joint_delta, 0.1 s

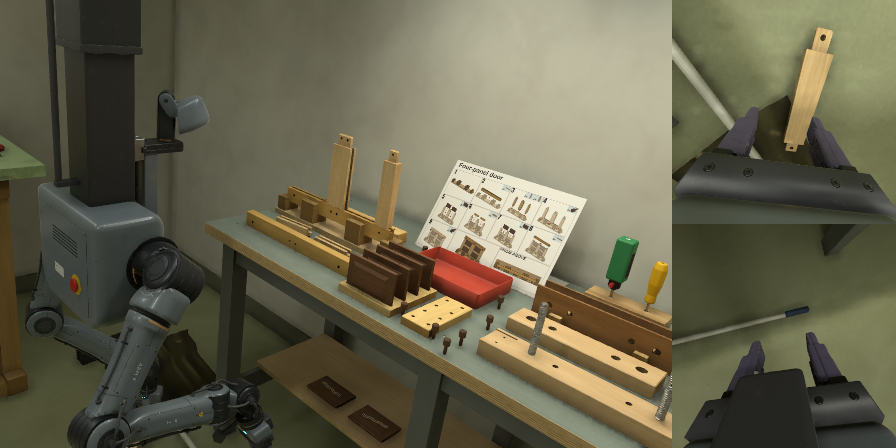R joints -42 11 6 126 6 -69 6, 251 -362 346, 27 -22 -94, -15 -97 18, 58. L joints -19 10 -18 78 -4 -58 72, 222 205 115, -2 2 -100, -75 66 3, 66. Torso joints 112. Base. Camera -566 -1238 1452, 70 63 -34, 69 -71 12

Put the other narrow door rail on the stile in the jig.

R499501499500501500500500 L500500501496500504500500
